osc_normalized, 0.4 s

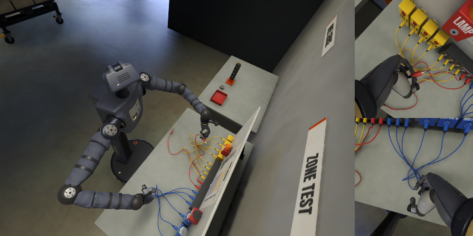R 355 -373 142, -38 67 -64, 68 -27 -68, 13, tips 17 27 106, 17 67 108, 6 43 74, -10 40 66, -21 39 60. L 617 85 185, -12 -74 -67, -55 -51 66, 3, tips 18 -34 106, 18 -59 108, 7 -45 63, -10 -43 56, -22 -42 51. Base. Camera 490 -572 1311, -9 57 -82, 95 30 11

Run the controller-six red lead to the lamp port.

[0.000, 0.000, 0.000, 0.000, 0.000, 0.000, 0.72, 0.000, 0.000, 0.000, 0.000, 0.000, 0.000, 0.000, 0.000, 0.000, 0.000, 0.000, 0.000, 0.000, 0.000, 0.000, 0.150, -0.092, 0.143, -0.152, 0.113, 0.655, 1.00, 0.000, 0.000, 0.000, 0.000, 0.000, 0.000, 0.000, 0.000, 0.000, 0.000, 0.000, 0.000, 0.000, 0.000, 0.000, 0.000, 0.000, 0.000]
